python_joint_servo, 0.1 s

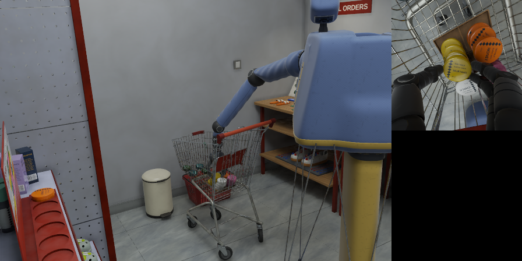R joints 71 54 -126 67 -32 6 -91, 705 -667 548, 9 1 -100, -93 -37 -9, 59, tips 0 -41 176, 15 41 178, -15 41 178. Torso joints 775. Base. Camera 194 1694 1589, 25 -93 -28, -97 -24 -6
arm.servo_j([1.232, 0.943, -2.207, 1.165, -0.556, 0.097, -1.584])
arm.gripper.move(0.059)
arm.move_thumb(0.000, -0.041, 0.176)
arm.move_index(0.015, 0.041, 0.178)
arm.move_middle(-0.015, 0.041, 0.178)
torso.move(0.775)
base.move(0.000, 0.000, 0.000)

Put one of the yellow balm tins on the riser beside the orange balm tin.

arm.servo_j([1.256, 0.996, -2.153, 1.237, -0.620, 0.056, -1.609])
arm.gripper.move(0.045)
arm.move_thumb(0.000, -0.029, 0.174)
arm.move_index(0.015, 0.031, 0.177)
arm.move_middle(-0.015, 0.031, 0.177)
